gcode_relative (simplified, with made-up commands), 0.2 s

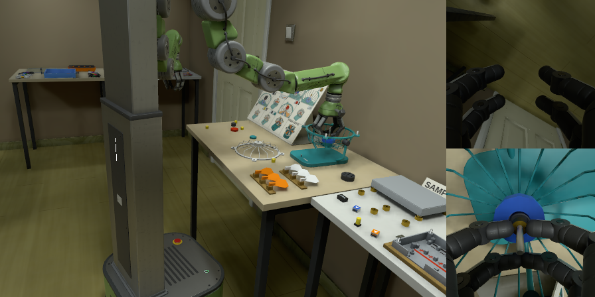R 581 -322 88, 0 2 -100, -91 41 1, 9, tips 18 -13 130, 18 12 130, -18 6 130, -18 -6 130. L 346 521 155, 0 0 -100, -34 94 0, 35, tips 18 26 147, 18 -25 147, -18 -25 147, -18 25 147. Base. Camera -559 -1101 516, 58 74 -36, 80 -60 5

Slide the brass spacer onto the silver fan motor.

T1 G91 G1 X-0.1 Y-0.5 Z-0.7 A0.0 B0.0 C0.0 S0.0
T1 M100 (thumb) 0.0 -2.7 1.1
T1 M100 (index) 0.0 4.7 3.0
T1 M100 (middle) 0.0 3.8 2.6
T1 M100 (ring) 0.0 -3.8 2.6
T2 G91 G1 X0.0 Y0.0 Z0.0 A0.0 B0.0 C0.0 S34.9
